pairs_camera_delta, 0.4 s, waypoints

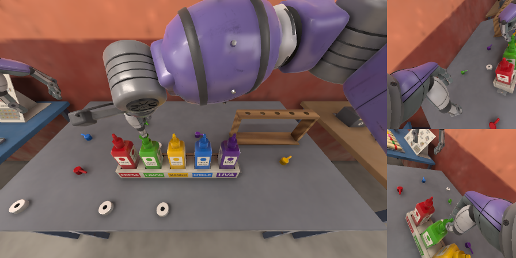R -147 6 371, -3 68 73, -50 -64 58, 0, tips 15 36 123, 16 56 125, 7 44 63, -10 43 56. L -437 -80 366, 0 71 71, -50 61 -61, 65, tips 15 -7 125, 21 -86 126, 4 -87 126, -12 -86 121. Base. Head 0 45. Camera 490, 0 -71 -71

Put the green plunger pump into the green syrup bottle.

R: position x=+0 y=+17 z=+17 grip=+1 thumb thumb_x=+1 thumb_y=+12 thumb_z=-4 index index_x=+2 index_y=-12 index_z=-5 middle middle_x=+0 middle_y=+0 middle_z=+1 ring ring_x=+0 ring_y=-1 ring_z=+0 | L: position x=+0 y=+0 z=+0 grip=+1 index index_x=+0 index_y=-1 index_z=+0 middle middle_x=+0 middle_y=-1 middle_z=+0 ring ring_x=+0 ring_y=+0 ring_z=+0 | base forward=+0 left=+0 turn_left=+0.0
